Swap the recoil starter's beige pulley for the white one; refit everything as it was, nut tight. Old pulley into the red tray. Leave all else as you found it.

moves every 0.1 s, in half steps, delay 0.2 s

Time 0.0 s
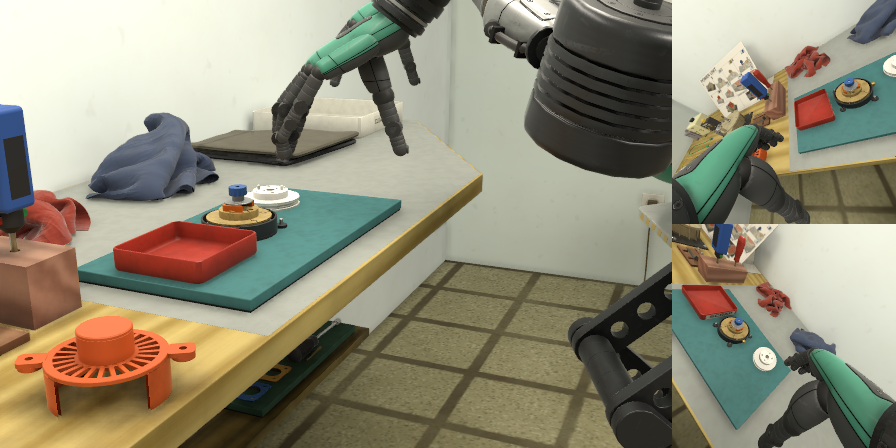C516 R513529550500600500400500508096t515488623i521606624m504606625r487607622l472604602e594519601 L501537454500600500600500494096t515512623i521394624m504394625r487393622l472396602e542512372

hold
B503498495
B511493482
B520487465
B527482453
B529480449
B526482455
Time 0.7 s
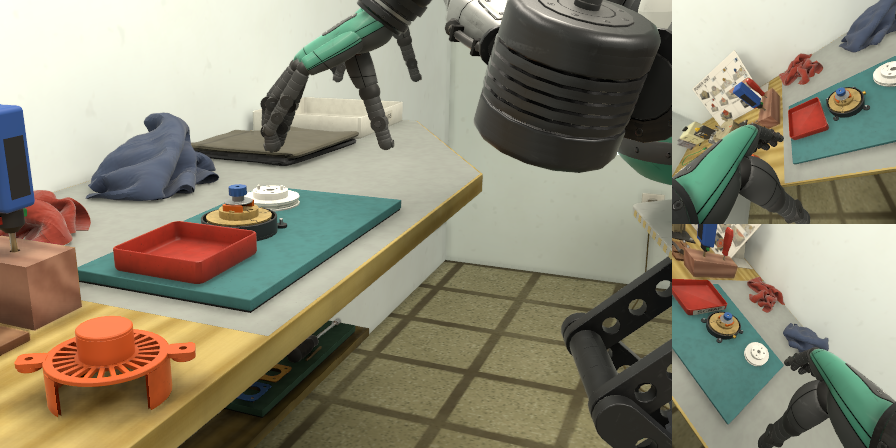C516 R514529566500600500402500518096t515488623i521606624m504606625r487607622l472604602e599519607 L492537472500600501599500484096t515512623i521394624m504394625r487393622l472396602e528512383

B518488468
R508494493
hold
hold
hold
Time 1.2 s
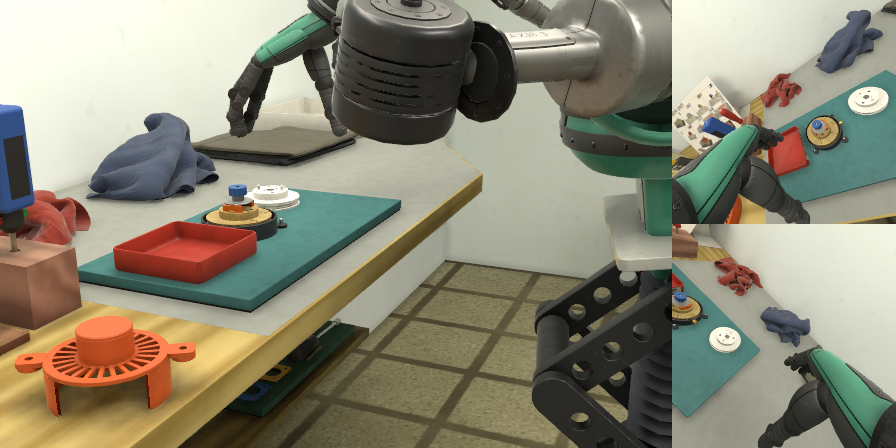C516 R515529578500600500403500525096t515488623i521606624m504606625r487607622l472604602e604519614 L486537486500600500597500477096t515512623i521394624m504394625r487393622l472396602e512512398

hold
hold
hold
hold
hold
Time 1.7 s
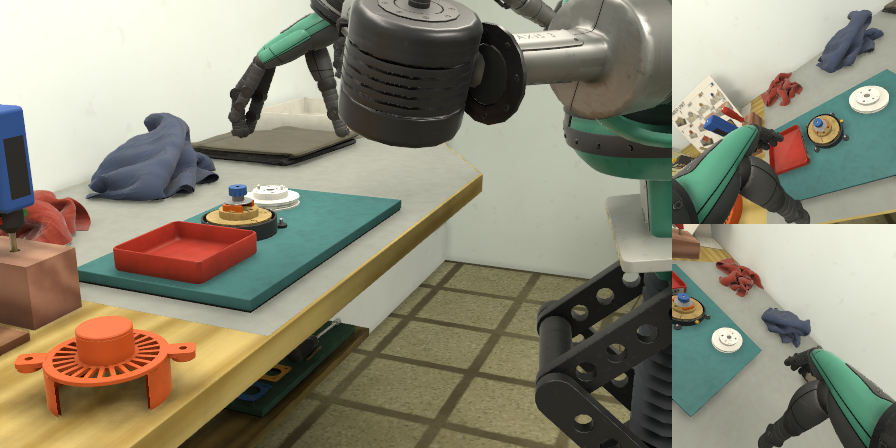C516 R515530579500600500403500525096t515488623i521606624m504606625r487607622l472604602e604519614 L486537486500600500597500477096t515512623i521394624m504394625r487393622l472396602e513512397

hold
hold
Rm500498500
Ri498500500m500481499r500489501l500498501
Ri496500500m500456485r500458494l502476507
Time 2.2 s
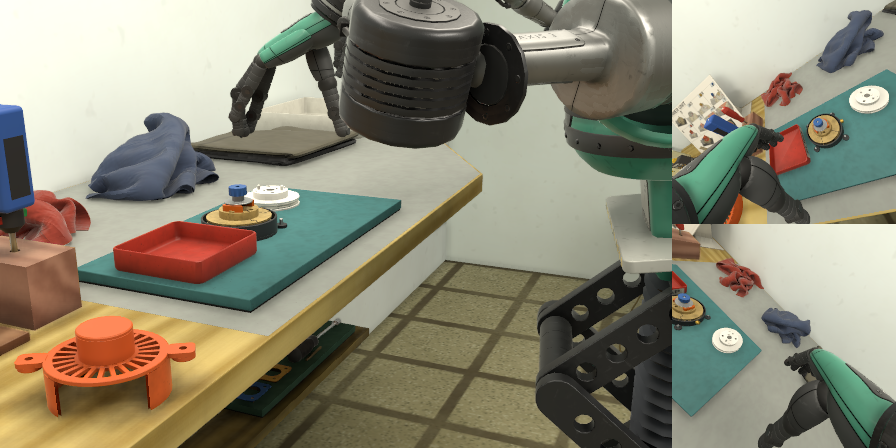C516 R515529578500600500403500525096t515488623i521606624m504605625r487606622l472604602e604519613 L486537486500600500597500477096t515512623i521394624m504394625r487393622l472396602e513512397

Ri495500500m502444462r502436467l506446496
Rm502457456r503448447l507438468
Ri498500500m502481468r502477454l504461454
Rr501497475l502488462
Rm500499494r500500493
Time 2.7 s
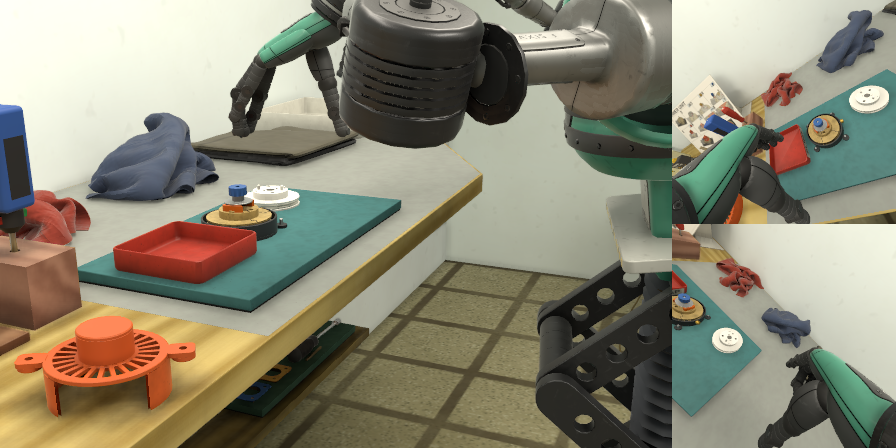C516 R515529578500600500403500525071t515488623i516604624m506544580r490541571l478538570e604519613 L486537486500600500597500477096t515512623i521394624m504394625r487393622l472396602e513512397

Rm500500495r500499497
Rl500500498
Li501500500r500511501l500502501
Li502500500m501500500r500542494l502524507
Lm502500500r502564467l506554496
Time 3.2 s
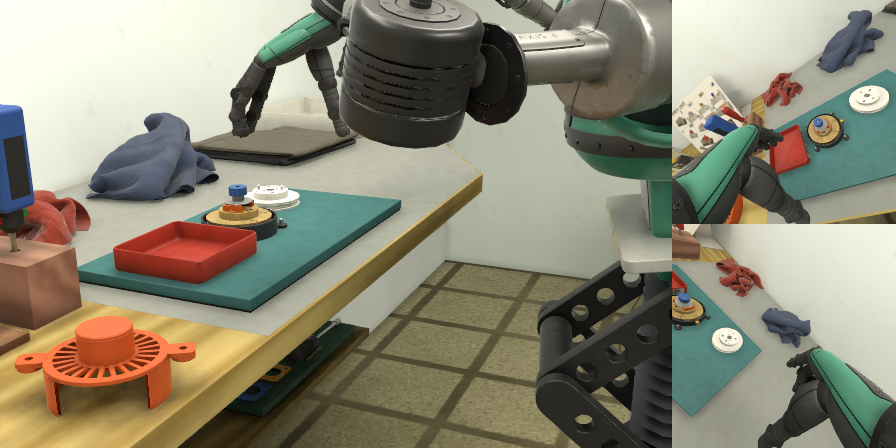C516 R515529578500600500403500525072t515488623i516605624m506544574r490540567l478539560e604519613 L486537486500600500597500477096t515512623i521394624m504394625r488395622l472396602e513512397

Li502500500r503552447l507562468
Lr502524454l504539454
Lr501504475l502513465
Lr500500493l500500483
Li500502501r500500497l501500495
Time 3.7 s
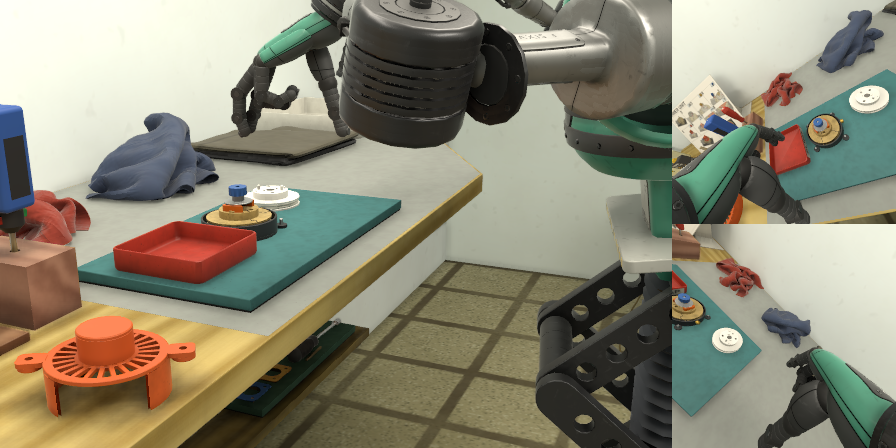C516 R515529578500600500403500525072t515488623i516605624m506544574r490540567l478539560e604519613 L486537486500600500597500477096t515512623i524395624m506394625r490460569l478461566e513512397

L497500505500510500500t500494501i500509501m500506500l500499496
L491504512500524500500t500489501i500514501m500512500
L486506517500536500500t500488501i500512500m500512500l500500499
L484506517500540500500t500487500i500510499m500512500
L484504519500540500500t500487500i500511500m500512500
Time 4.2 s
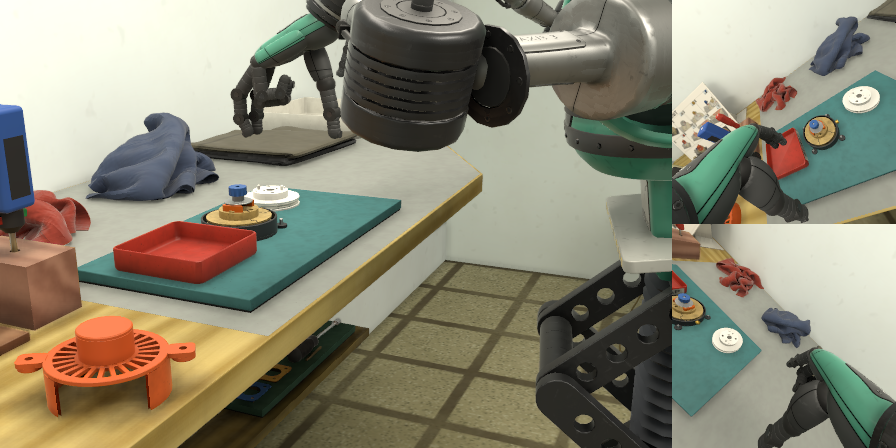C516 R515529578500600500403500525072t515488623i516605624m506544574r490540567l478539560e604519613 L484538488500600500592500460079t515501624i524409625m506405625r490460567l478461560e513513397

L484504519502538500500t500487500i500512500m500512500
L485504521502540500500t500487500i500513500m500512500
L485506519500540500500t500489500i500512500m500512500
L485506519500540500500t500490500i500505500m500511500
L484504519502538500500t500497500i500504500m500505500
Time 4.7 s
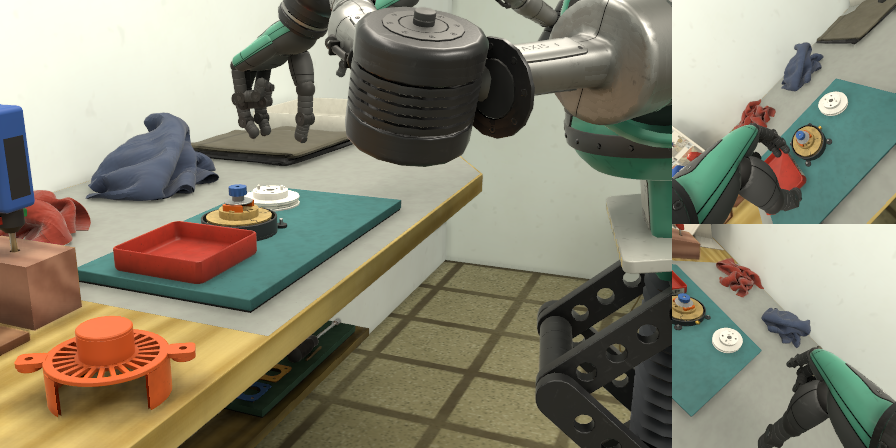C516 R515529578500600500403500525072t515488623i516605624m506544574r490540567l478539560e604519613 L481539493500600500574499433045t515484624i524426625m506422625r490460567l478461560e513516396

L484504519502540500500t500498500m500504500
L485506519500540500500t500501500i500501500m500501500
L485506519500540500500t500495499i500502499m500503499r500500499l501500499e493502515
L485506519500540500500t500498500i500501500m500501500l501500500
L484504519502540500500t500496500i500502500m500502500l500500499
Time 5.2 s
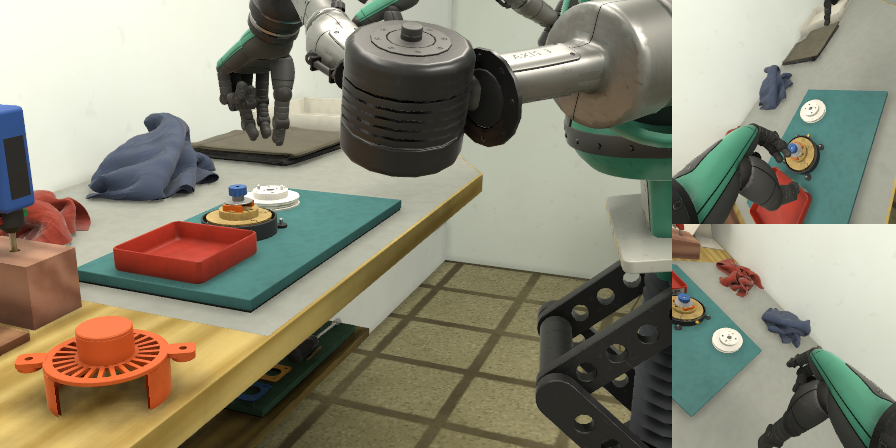C516 R515529578500600500403500525072t515488623i516605624m506544574r490540567l478539560e604519613 L477540498501600500547499412035t515479624i524429625m506429625r490460566l478461560e512518400

L485506519502538500500t501491499i499505500m500505499r500500497l500500498
L484508519500538502500t500498500i500501500m500501500r500500501l500499500
L485510519500540502500t500502500i500498500m501498500r500500501l500500501
L485508519500540500500t499505501
L486508517500540500500
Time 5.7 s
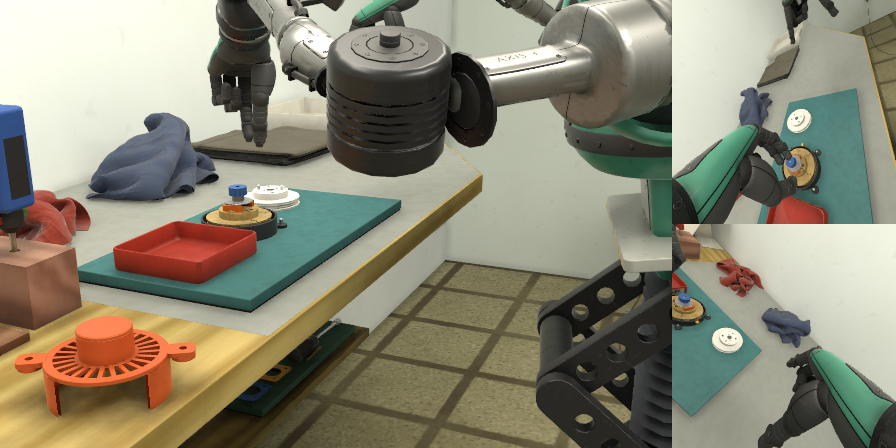C516 R515529578500600500403500525072t515488623i516605624m506544574r490540567l478539560e604519613 L472542503500600500510500401029t515475624i524431625m506431625r490460566l478461559e509519407

L486510517500540500500
L486512517500540500500
L486512517500540500500
L486514517500540500500
L488516516500540502500
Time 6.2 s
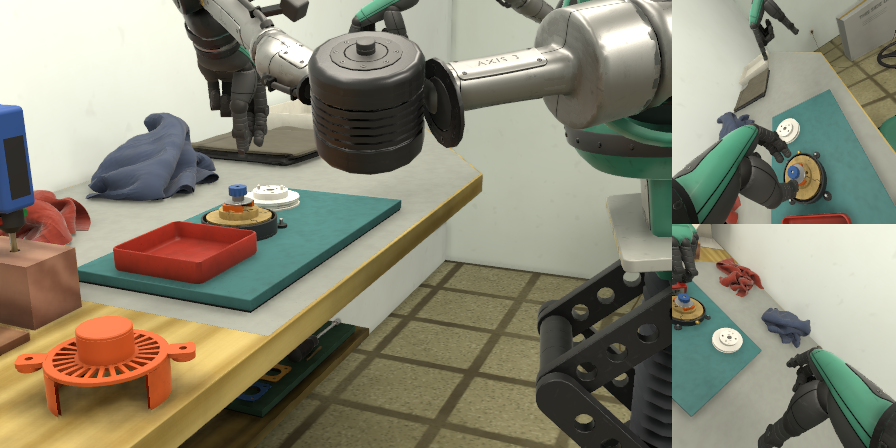C516 R515529578500600500403500525072t515488623i516605624m506544574r490540567l478539560e604519613 L469545508501600500479500402032t515477625i524430625m507430625r490460566l478461560e505521419

L489516514500540502500
L491518512500538500500
L491520512500538500500
L492522510500540500500
L494522509500540500500
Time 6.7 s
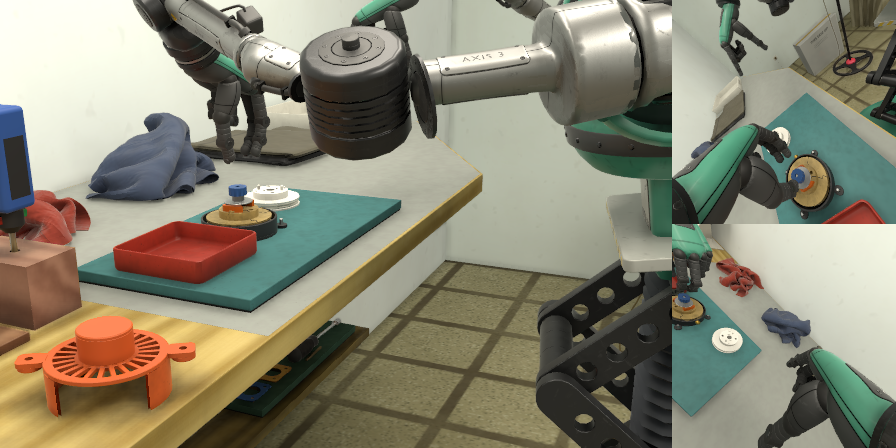C516 R515529578500600500403500525072t515488623i516605624m506544574r490540567l478539560e604519613 L466550511500600500447500415032t515477625i524430625m507430625r490460566l478461560e504520433

L497524505500534500500
L497524503500526502500
L498518502500516502500
L500508500
hold
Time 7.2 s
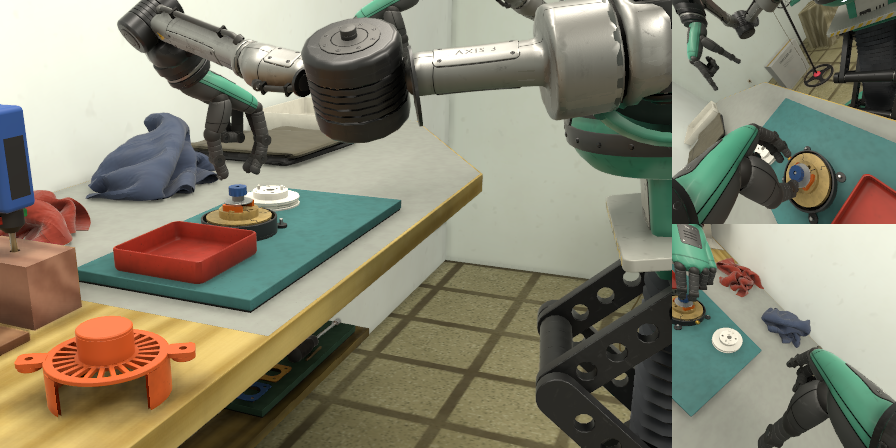C516 R515529578500600500403500525072t515488623i516605624m506544574r490540567l478539560e604519613 L465555513500600500426500432032t515477625i524430625m507430625r490460566l478461560e505519444

hold
hold
L498510498
L497518497
L498522498
L500518500
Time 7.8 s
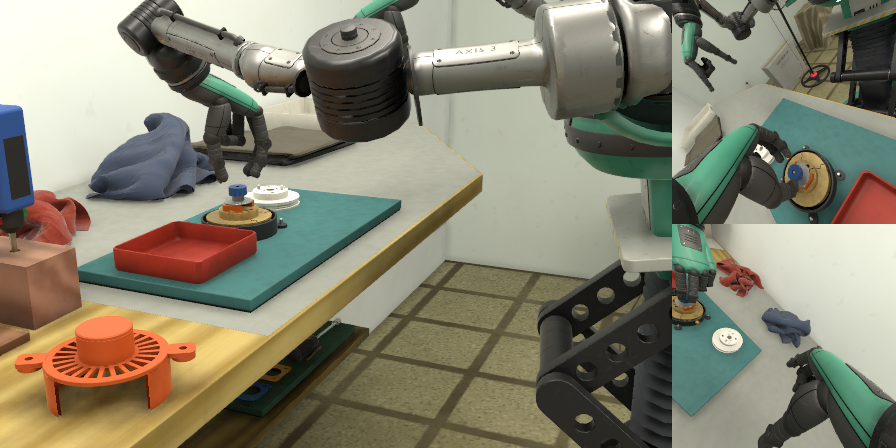C516 R515529578500600500403500525072t515488623i516605624m506544574r490540567l478539560e604519613 L465557512500600500426500433032t515477625i524430625m507430625r490460566l478461560e505520444

L500516500
L500514500
hold
hold
hold
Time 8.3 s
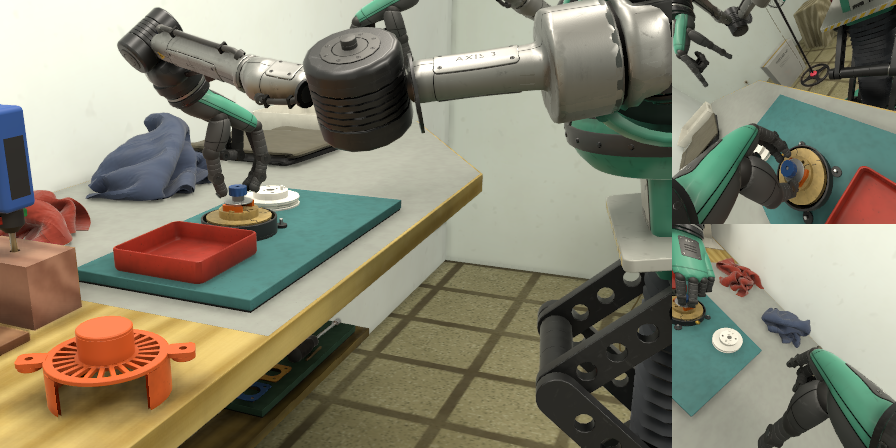C516 R515529578500600500403500525072t515488623i516605624m506544574r490540567l478539560e604519613 L465561512500600500426500433032t515477625i524430625m507430625r490460566l478461560e505522444

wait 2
Lt500493500i500504500m500505500
hold
Li500504500
Lt500495500i500504500m500505500
Lt500500499i500504500m500505500
Li500504500m499500500
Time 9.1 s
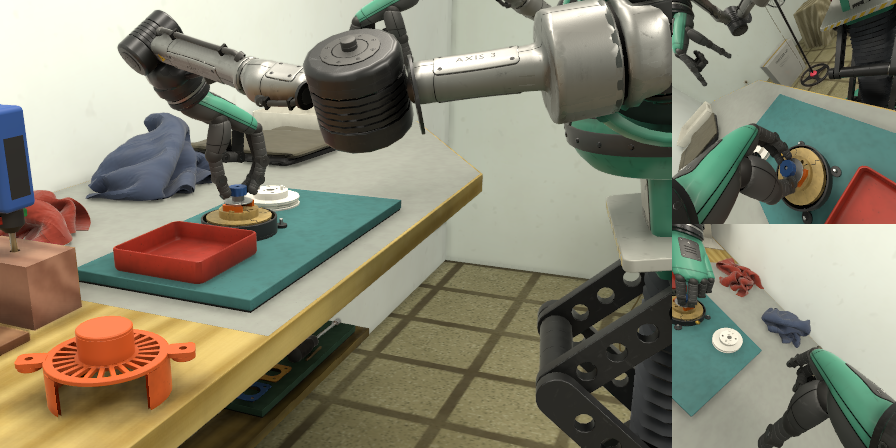C516 R515529578500600500403500525072t515488623i516605624m506544574r490540567l478539560e604519613 L465561512500600500426500433022t515471625i524434625m507435625r490460566l478461560e505522444

L500500500500474500500t500493498i500501499m499502499e497506460
L500500498500430500500t501483496i499504499m499505498r500500498l501499498
L501500496500396500500t502476493i499507497m500509496r500500497
L502498498502384500500t503476492i498510497m500510496l501499497
L504498501502384500500t503478492i498511496m500511495r500500497e516506401
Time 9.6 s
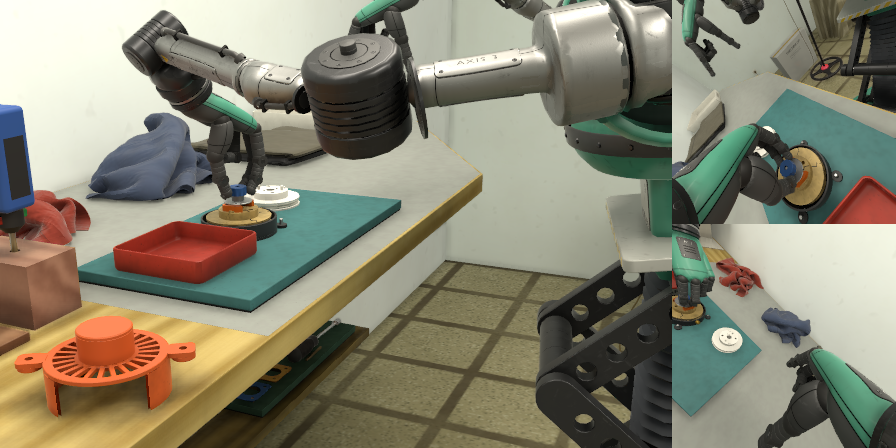C516 R515530578500600500403500525072t515488623i516605624m506544574r490540567l478539560e604519613 L464562512500600499450499414018t514469624i524435625m506436625r490460565l479461559e505525430

L503498503502388500500r500500497l500500498
L503498503502390500500i498511497r500500497l500500498
L502498502502392500500r500500497l500500498e504498480
L502498502500390500500
L502498502500386500500r500499497l500499498
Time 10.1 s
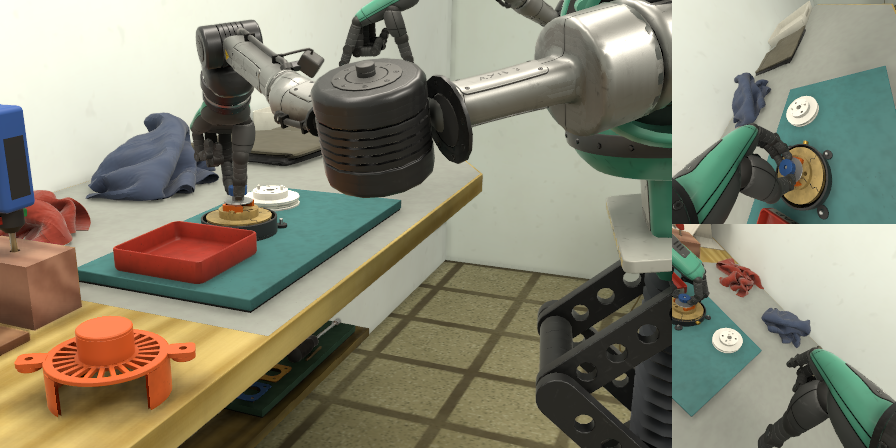C516 R515529578500600500403500525072t515488623i516605624m506544574r490540567l478539560e604519613 L465562512500600500552500415017t514468624i524436625m506436625r490460560l479460555e508525413

L499498504500382500500
L500498502498380500500
L498498502498380500500r500499498l500499498e486496599
L498498502498380500500
L498500502496380499500e500482613
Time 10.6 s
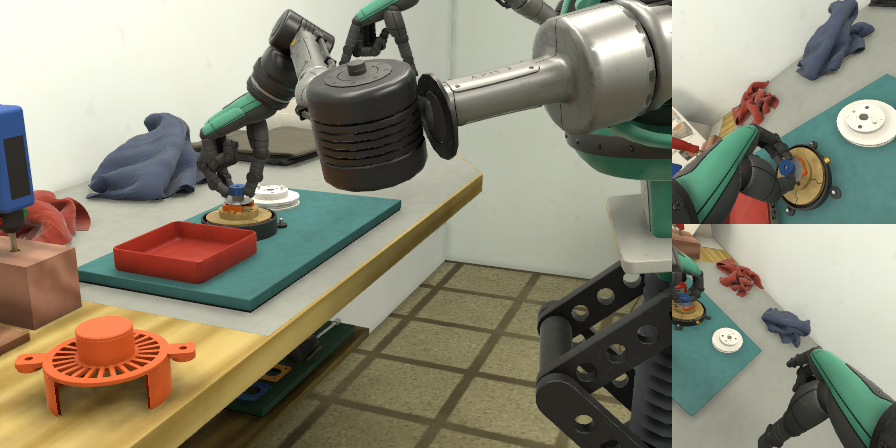C516 R515529578500600500403500525072t515488623i516605624m506544574r490540567l478539560e604519613 L465562512501600501599499488017t515468624i524436625m506436625r490459558l478459553e505526428

L500500502496380499500t504478492r499499499e502454611
L500502500496380499500e507414608
L500502500496380499500e519402609
L500500500500504500500e499504496
hold
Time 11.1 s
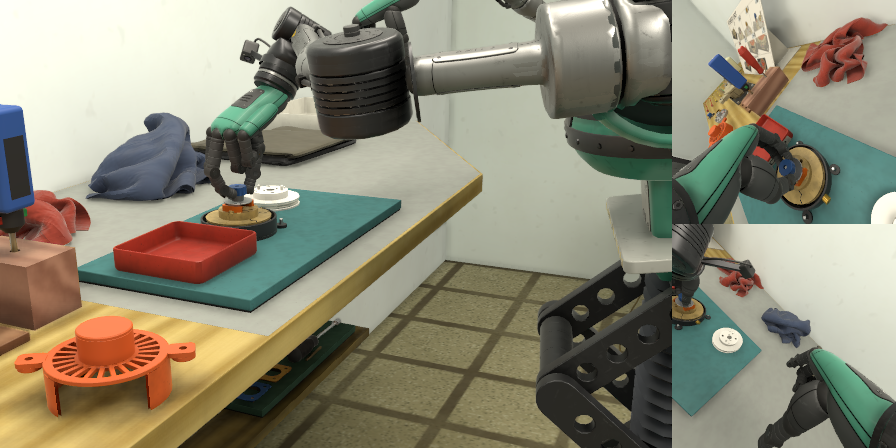C516 R515529578500600500403500525072t515488623i516605624m506544574r490540567l478539560e604519613 L465562513500600501561499579017t515468624i524436625m506437624r490458556l478458551e506512454

Lt504481493i498512496r500499500
R498498498
hold
Lt502478493i499510497
L500500500500500500500
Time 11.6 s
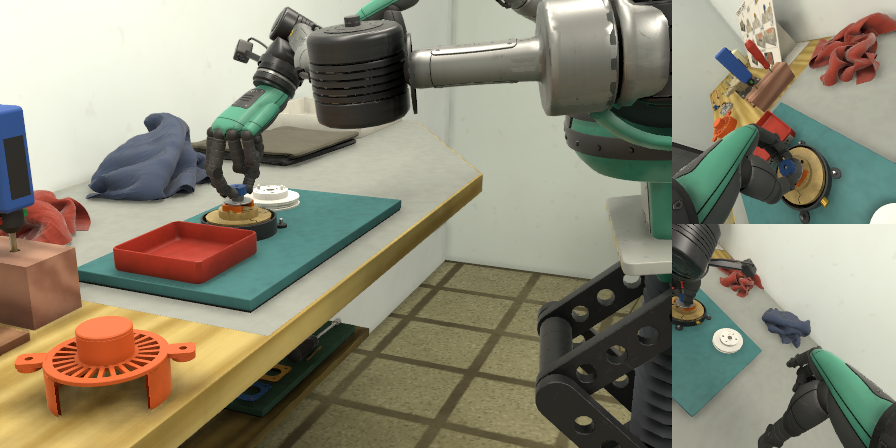C516 R515530578500600500403500525072t515488623i516605624m506544574r490540567l478539560e604519613 L465562513499600502570499571017t516468624i523436625m506437624r490457556l478458551e505518448

hold
hold
hold
hold
L498502500497500497500t501489497i499505499m500505499
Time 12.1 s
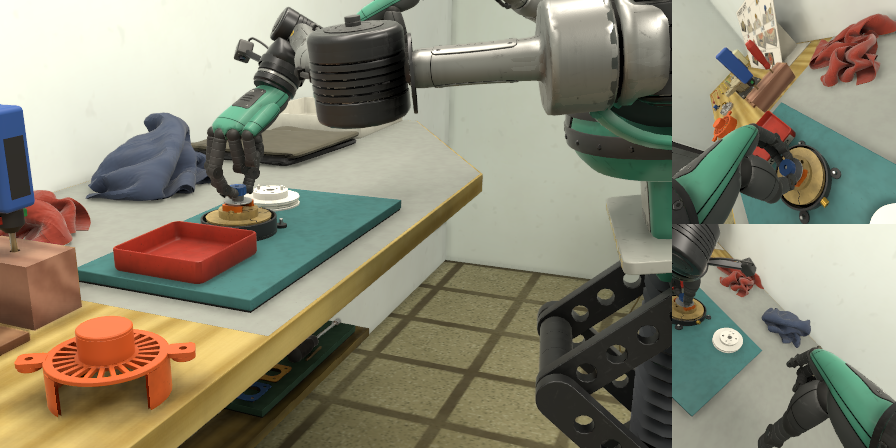C516 R515530578500600500403500525072t515488623i516605624m506544574r490540567l478539560e604519613 L465562513499600502570500571017t515468624i524436625m506437624r490457556l478458551e505518448

L498502500495508495500t501500500i500501500m500501500e500482502
L498502502495546497500t500501500i500499500m500499500e492456463
L498502500498586498500t500501500i500498500m500498500e488452424
L500502498500608498500t501501500i500497500m500498500
L502500498500614498500t501502500i500497500m500497500
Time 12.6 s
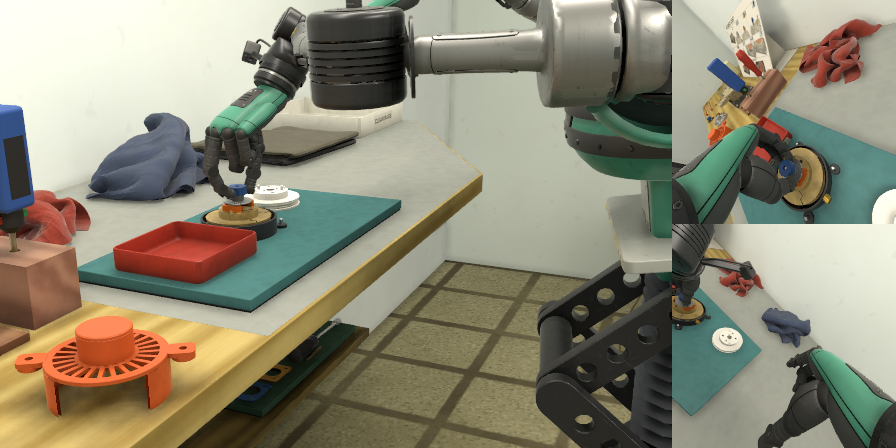C516 R515530578500600500403500525072t515488623i516605624m506544574r490540567l478539560e604519614 L465562513500600500588500548020t515471625i524435625m506435625r490457556l478458551e504512441

L502500498500616500500t501507500i500496500m500493500r500502503l501502502
L500498500500616500500r501503504l500501503
L500498498500614500500t500504499m500497500r500502506l501502505
L500498498500614500500l500501504
L498498498502608500500t499500500
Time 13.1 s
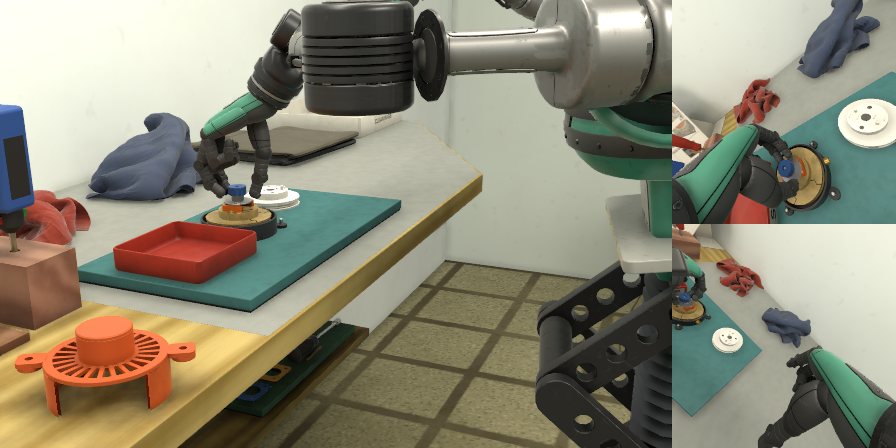C516 R515530578500600500403500525072t515488623i516605624m506544574r490540567l478539560e604519613 L465562513500600498588499453033t516477625i524430625m506428625r490460560l478460554e505513418

L496498499502602500500r500500502l500500502
L496498499502600500500r500500502
L496498499500600498500r500500502l501500502
L498498500500602498500r500500502
L498498500500608500500r500500502e486514573
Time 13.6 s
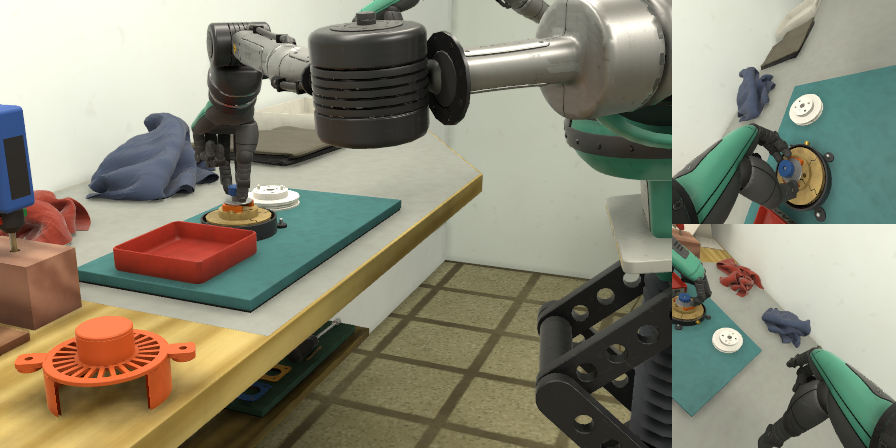C516 R515530578500600500403500525072t515488623i516605624m506544574r490540567l478539560e604519613 L465562512499600499517499401033t515477625i524430625m506429625r490460564l478460558e506518415

L500500500502614500500
L498498502502616500500
L502498502500596498500
L502496500500552500500
hold
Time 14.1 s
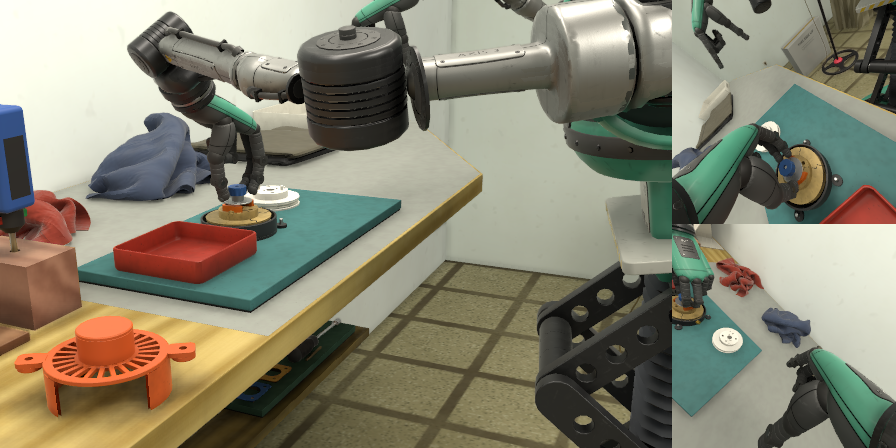C516 R515530578500600500403500525072t515488623i516605624m506544574r490540567l478539560e604519614 L465561513500600501428501431033t515477625i524430625m506429625r490460566l479460559e504519439

L499500496498502502500
hold
hold
R500500502 L500500502500500500500
hold
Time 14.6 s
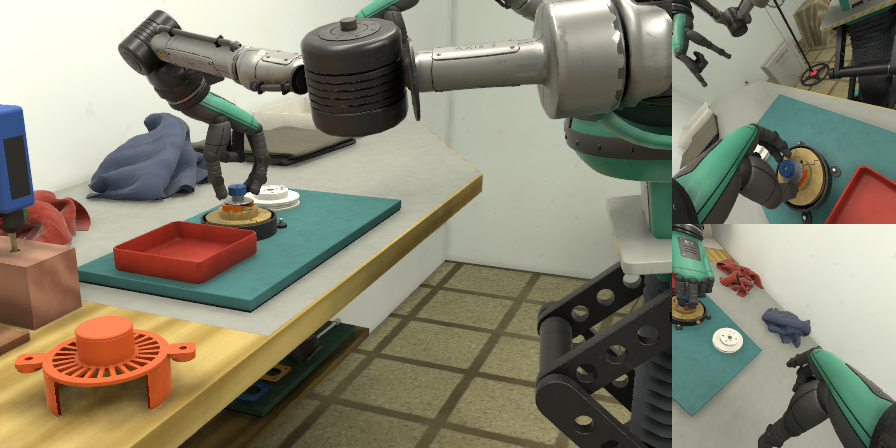C516 R515530578500600500403500525072t515488623i516605624m506544574r490540567l478539560e604519613 L465561512499600500426500433033t515477625i524430625m506429625r490460566l479460559e504518442

Lt500494500i499505500m500504501
L500498500
Lm500504500
Lt500495500i500505500m500506500
Lt500495500
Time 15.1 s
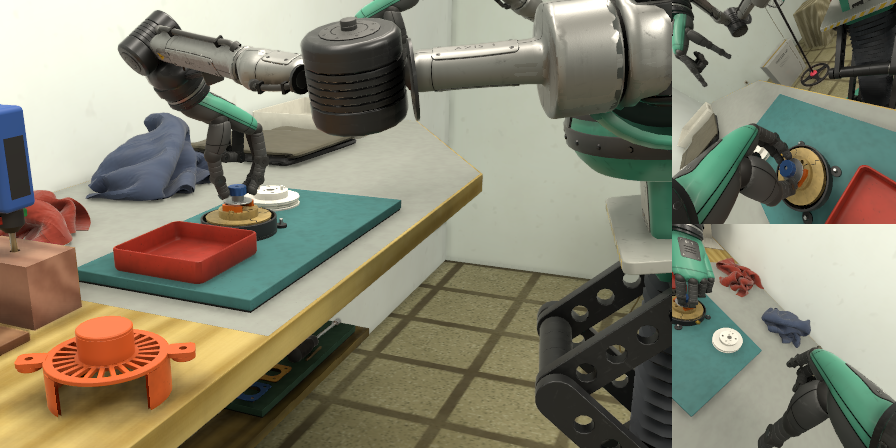C516 R515530578500600500403500525072t515488623i516605624m506544574r490540567l478539560e604519613 L464561512499600500426500433023t515472625i523435625m506433625r490460566l479460559e504518443

Lt500500499i501500500m500505500
L500500500500478500500t500498499i500501499m500501499e496500470
L500500500500436500500t500493498i499504499m500503499r500500499
L500500498500400500500t501487497i499506499m500504498r500500497l500500498
L503498497500384500500t501485496i499507499m500505498e511500377
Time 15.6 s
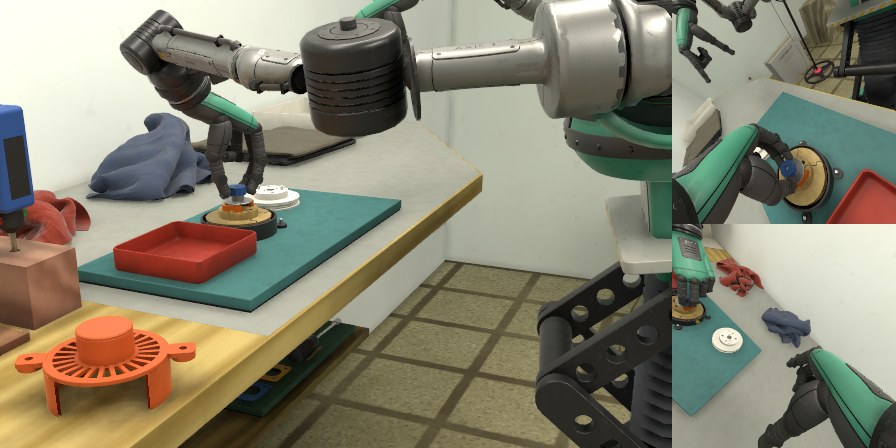C516 R515530578500600500403500525072t515488623i516605624m506544574r490540567l478539560e604519613 L464561513499600499440499420020t515471624i524436625m506437625r490460566l479460559e504519436

L502498498502384500500i499507498m500506497r500500497l501500497
L504498501502392500500r500500497
L503500503502398500500l501499498
L503500503500400500500t503487496m500506498r500500497l500500498
L502498502500400500500
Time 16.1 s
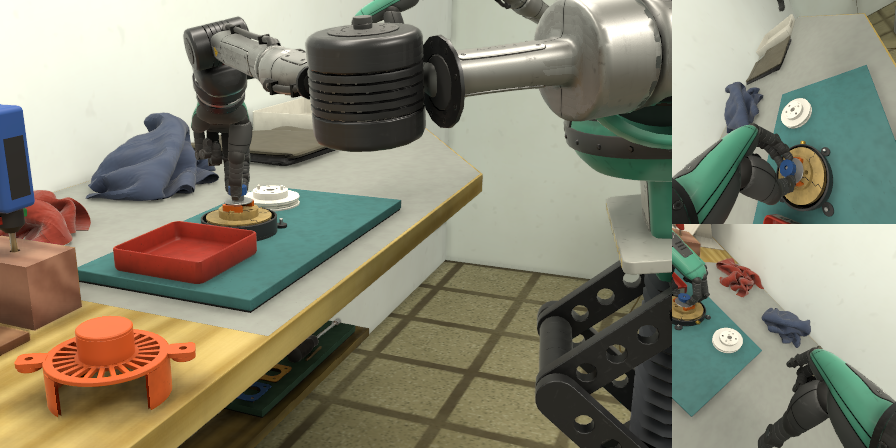C516 R515530578500600500403500525072t515488623i516605624m506544574r490540567l478539560e604519613 L465562512499600499531499405018t513470624i524437625m506437625r490460561l479460556e506516413

L502500502500396500500r500499497l500500498
L502500502500388500500
L502498502500382500500e484488570
L499498504498380500500t504487497r500499498l500499498
L499498504496380499500
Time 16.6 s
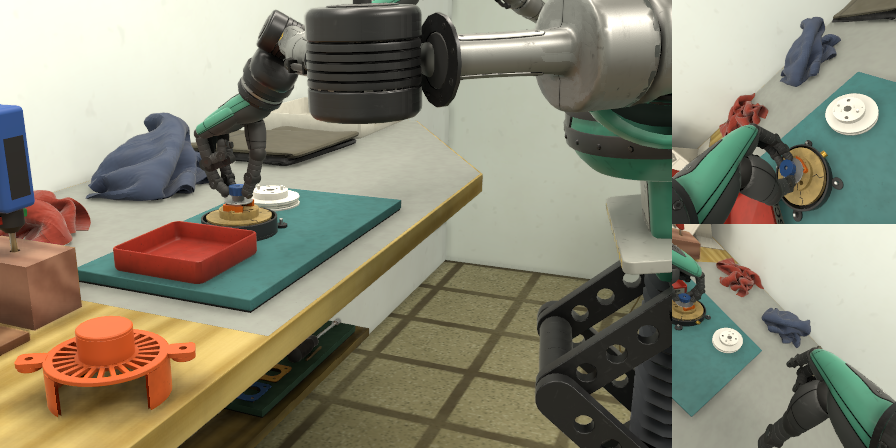C516 R515530578500600500403500525072t515488623i516605624m506544574r490540567l478539560e604519613 L465561512501600500595499468018t513469624i524437625m506437625r490459558l479460553e504512420

L500498502496380499500e495502614
L500500502496380499500t505486496r500499499l500499499e505494616
L500500502496380499500e514470620
L500500502496380499500e525456618
L498500502496380501500e534472616
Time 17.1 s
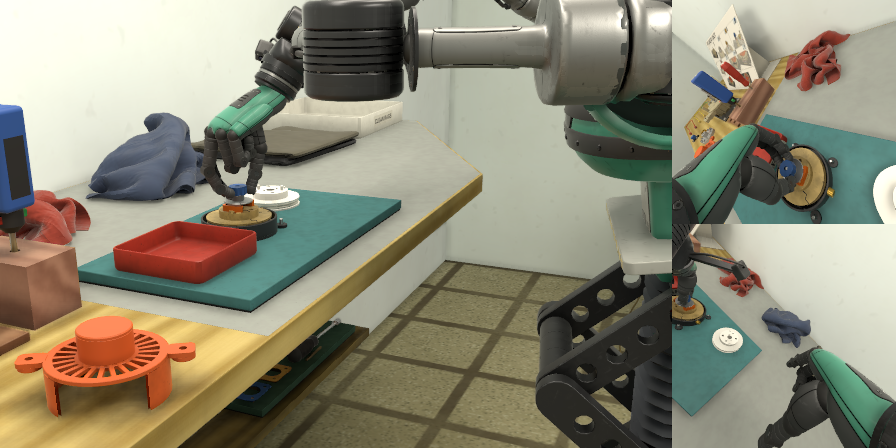C516 R515529578499600500403499525072t515488623i516605624m506544574r490540567l478539560e604519613 L465561512501600501576498565018t514470624i524437625m506438625r490458556l478458551e504510446

L498498502498408500500
L500498500498452500500
hold
hold
L498500500
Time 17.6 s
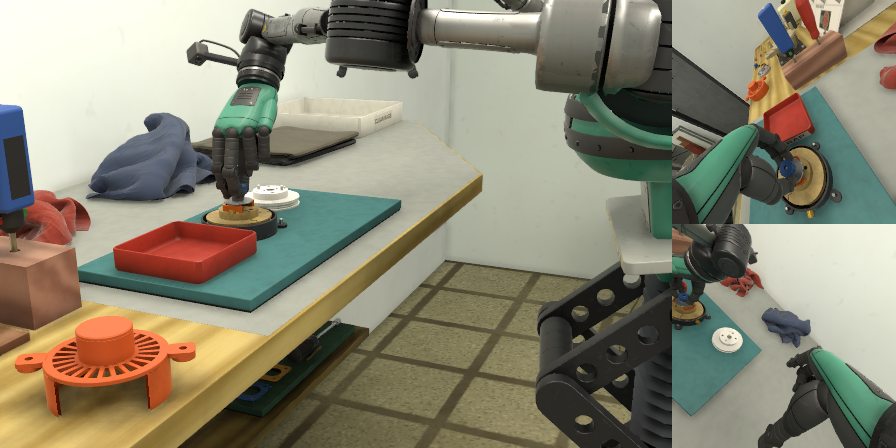C516 R515530578500600500403500525072t515488623i516605624m506544574r490540567l478539560e604520613 L465561513500600500524500597018t514470624i524437625m506437625r490458556l478458551e509507462

hold
hold
Lt503490498i499505499m500504499
L498502500500506498500t501497500i500501500m500501500
L498500502500546498500t500501500i500499500m500499500e489470467
L500500502500588500500t500501500i500499500m500499500e482448434
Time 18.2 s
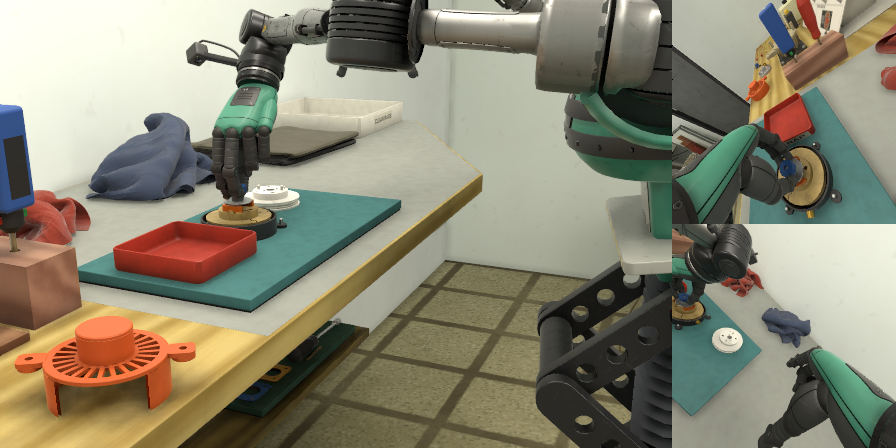C516 R515530578500600500403500525072t515488623i516605624m506544574r490540567l478539560e604520613 L465561513500600500525500597018t514470625i524436626m506437625r490458556l478458551e509507462

L500502498498614500500t501502500i500498500m500498500
L502500498498618498500t501502500i500497500m500498500
L502500498498620498500t501506500i500495500m500494500r500501502l500501501
L502498500500620498500r500501504l500502504
L502498498500618500500t501503500l501503504
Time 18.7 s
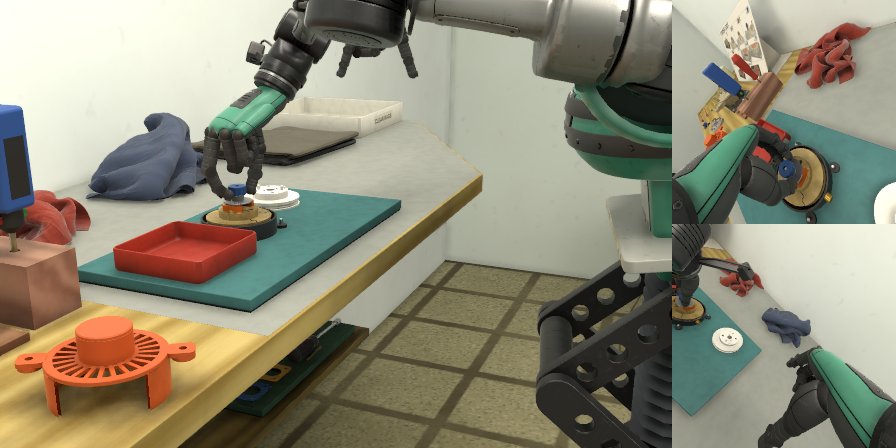C516 R515530578500600500403500525072t515488623i516605624m506544574r490540567l478539560e604519613 L465562513500600499592500540026t514474625i524433626m506433626r490458556l478458551e505498441

L502498498500618500500r500501507l501501505e507504397
L502498498500616500500
L500498498500614498500l500500503
L498496500502604498500r500500502e510520447
L496498499502596500500l500500502
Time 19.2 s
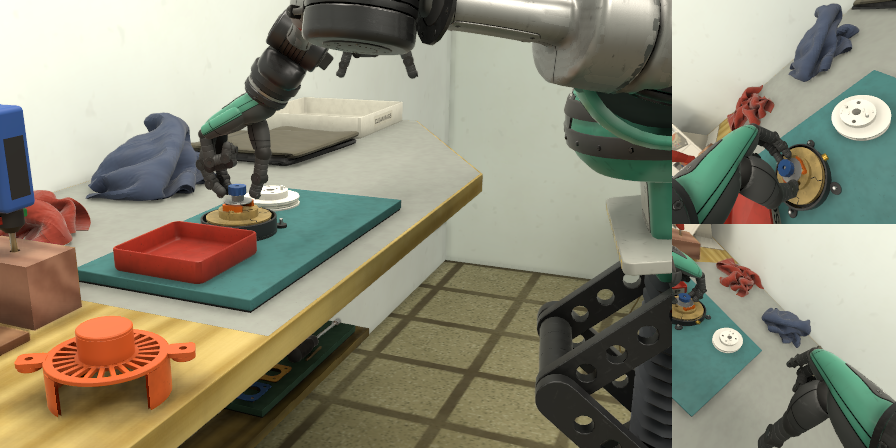C516 R515530578500600500403500525072t515488623i516605624m506544574r490540567l478539560e604520613 L465562513500600498582499443032t515477625i524430626m506430626r490460564l479460557e506500417

L496496499502590500500r500500501
L498500500500590498500
L498498502500590498500e491564521
L498500502500598500500
L498502500500608500500
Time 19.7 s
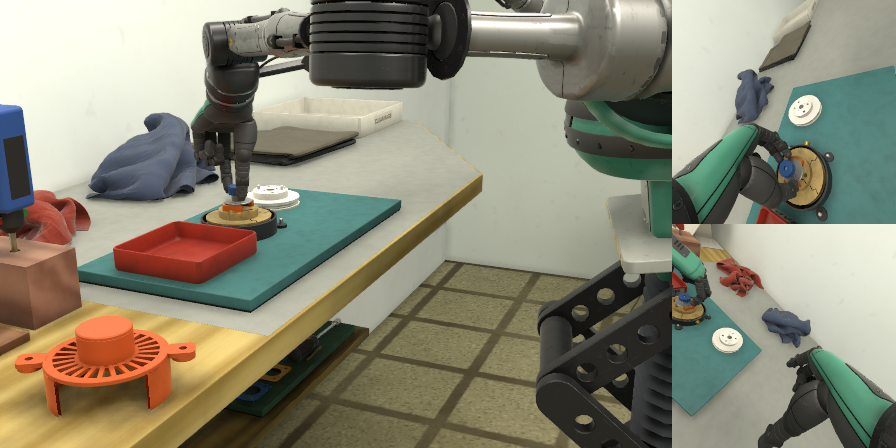C516 R515530578500600500403500525072t515488623i516605624m506544574r490540567l478539560e604519613 L465561513499600499508499400032t515477625i524430626m506430626r490460566l478460559e505509415

L498498500502616500500
L500500500500618498500
L502498500500592498500
L502498502500548500500
hold
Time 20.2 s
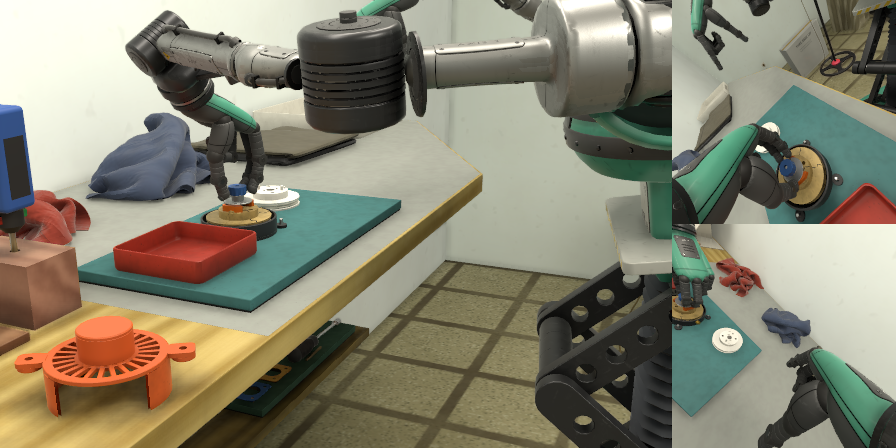C516 R515530578500600500403500525072t515488623i516605624m506544574r490540567l478539560e604520613 L465561513500600501430501428032t515477625i524430626m506429626r490460566l478460559e503516439

hold
L500498498
Lt500496500i500504500m500504500
Lt500494500i500506500m500506500
hold
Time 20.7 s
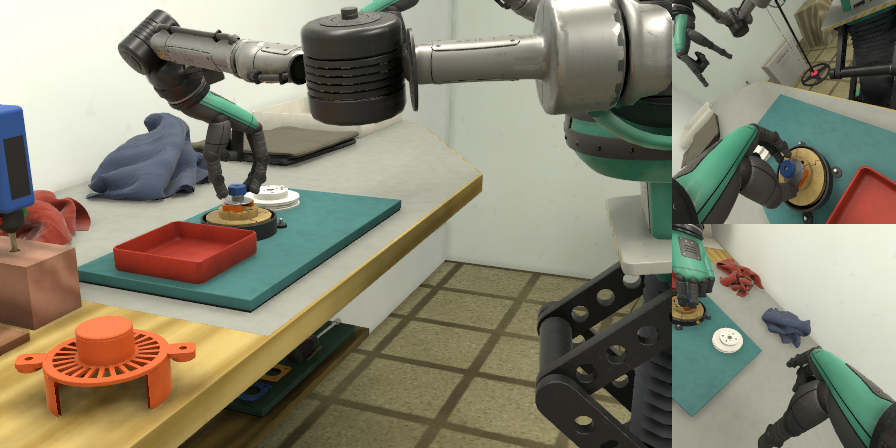C516 R515530578500600500403500525072t515488623i516605624m506544574r490540567l478539560e604520613 L465561512499600501426500432031t515476625i524431626m506430626r490460566l478460559e504516442

L500498498t500495500i500506500m500506500
Lt499500500i500506500m500506500
L500500498498500500500t500501500i500501500m500506500
L500500500498488500500t500495499i499503499m500502499
L498502498498448502500t501489497i499504498m500503498r500500498l501500499e497502432
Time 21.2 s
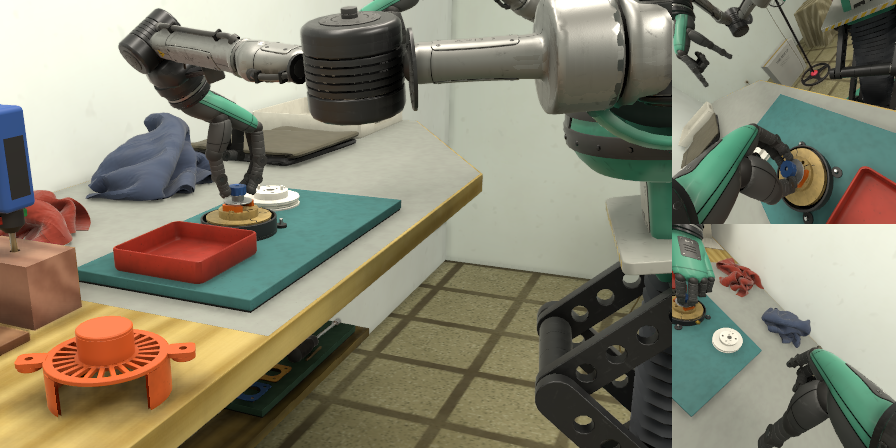C516 R515530578500600500403500525072t515488623i516605624m506544574r490540567l478539560e604520613 L465561513500600500427500432021t515473625i524437626m506438626r490460566l478460559e504516442

L499502496500408502500t502484496i499507498m500504497r500500497l501500497
L501500496502386500500t501487496i499506498e507492375
L502500498502384500500t501487497i498508498m500506497r500500497
L502500500502390500500m500507497r500500497l500500498
L502500500502400500500t502488497l500500498
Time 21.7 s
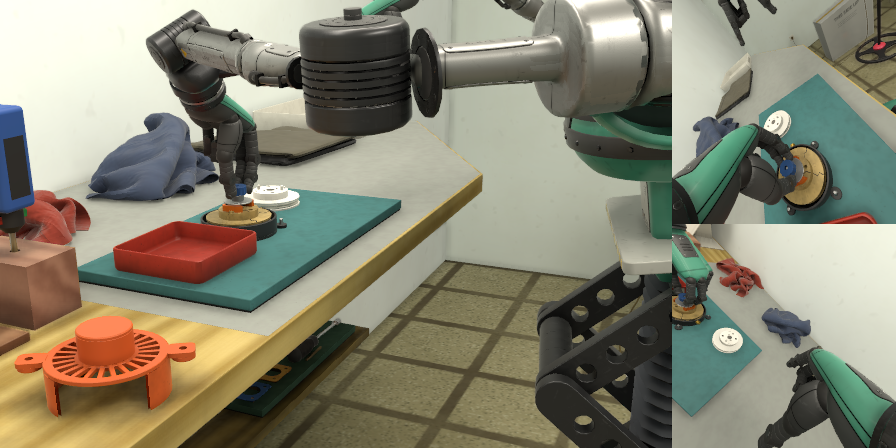C516 R515530578500600500403500525072t515488623i516605624m506544574r490540567l478539560e604520613 L464561512499600498500498400018t515470624i524437626m506437625r491460562l479460556e504514420

L502500500502404500500r499500497l500500498e508456471
L502500500502406500500i499507498r499500497l500499498
L502500500500404500500
L504500501500396500500r500499498l500499498
L502500502500390500500
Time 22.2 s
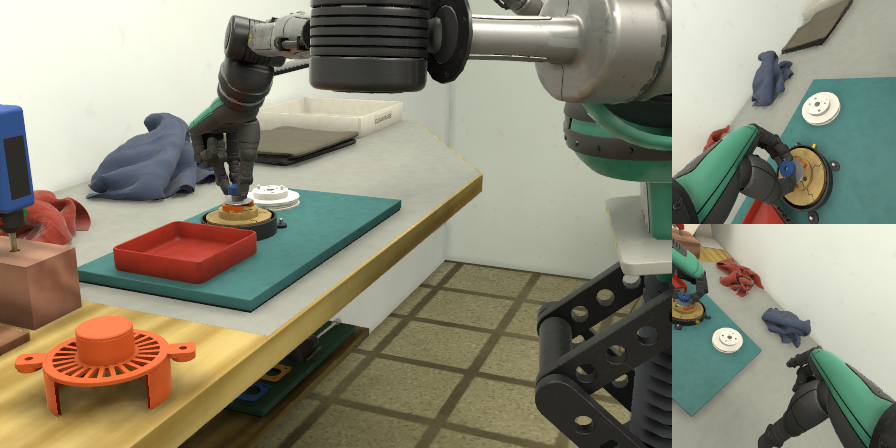C516 R515530578500600500403500525072t515488623i516605624m506544574r490540567l478539560e604520614 L465561512501600499574499433018t514470624i524437626m506437625r490460558l478459553e506505414

L502500502498384500500
L500500502498382500500t503487496r500499499l500499499
L500500502498380502500e493500607
L500500502498380502500
L500500502498380500500m499505498r500499499e507512614
